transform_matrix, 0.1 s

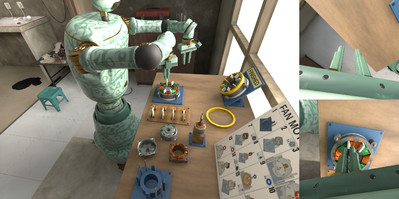R 431 -25 94, 1 0 -100, 92 39 1, 4. L 532 161 100, 0 0 -100, -82 -57 0, 24. Base. Camera 534 -807 593, -20 74 -64, 98 21 -7
right matrix: -0.388 0.922 0.006 0.431 0.922 0.388 0.000 -0.025 -0.002 0.005 -1.000 0.094; gripper: 0.004
left matrix: 0.569 -0.822 0.004 0.532 -0.822 -0.569 0.000 0.161 0.002 -0.003 -1.000 0.100; gripper: 0.024
base: 0.000 0.000 0.000

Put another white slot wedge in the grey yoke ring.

right matrix: -0.388 0.922 0.005 0.432 0.922 0.388 0.000 -0.025 -0.002 0.005 -1.000 0.088; gripper: 0.000
left matrix: 0.569 -0.822 0.004 0.532 -0.822 -0.569 0.001 0.161 0.002 -0.003 -1.000 0.100
